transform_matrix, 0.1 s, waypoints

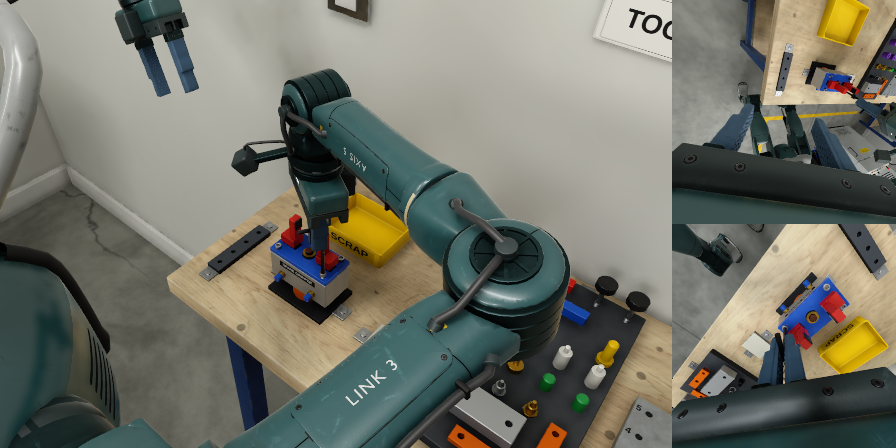R 457 -17 168, 0 -1 -100, 55 84 -1, 4. L 491 295 262, -9 -44 -89, 1 -90 44, 73. Base. Camera 57 -368 707, 56 45 -69, 64 -77 2
right matrix: -0.835 0.550 -0.003 0.457 0.550 0.835 -0.006 -0.017 -0.001 -0.007 -1.000 0.168; gripper: 0.004
left matrix: 0.996 0.006 -0.094 0.491 -0.036 -0.899 -0.436 0.295 -0.087 0.438 -0.895 0.262; gripper: 0.073
base: 0.000 0.000 0.000

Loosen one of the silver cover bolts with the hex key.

right matrix: -0.932 -0.363 0.000 0.457 -0.363 0.932 -0.001 -0.023 0.001 -0.001 -1.000 0.167; gripper: 0.000
left matrix: 0.996 -0.009 -0.087 0.491 -0.046 -0.900 -0.434 0.295 -0.074 0.436 -0.897 0.262
base: 0.001 0.000 -0.001
